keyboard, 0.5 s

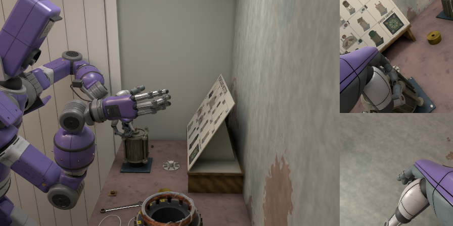R -49 257 861, 79 -17 59, 58 -10 -81, 96, tips 15 -12 123, 21 106 124, 4 106 125, -13 107 122. L -195 586 1280, 5 100 -1, -98 5 21, 2, tips 19 -34 106, 19 -57 108, 7 -45 63, -10 -43 55. Base. Camera 747, 0 35 94, 100 0 0

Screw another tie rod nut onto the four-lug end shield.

L> d2 r1 s1 e36 x1
